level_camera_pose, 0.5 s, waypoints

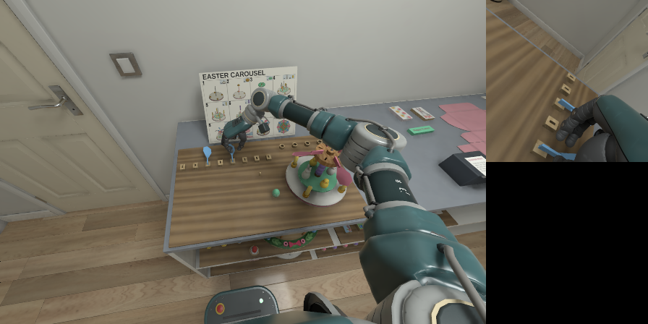R -32 523 481, 0 100 0, -99 0 -11, 16, tips 15 31 124, 24 62 125, 7 63 126, -10 40 66, -22 39 60. Base. Camera 618, 0 79 62, 100 0 0
R492631370500600500401500489016t500500500i500500500m500500500r500500500l500500500 B500500500

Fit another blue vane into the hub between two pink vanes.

R488637371500600500401500485017i500501500r500501499
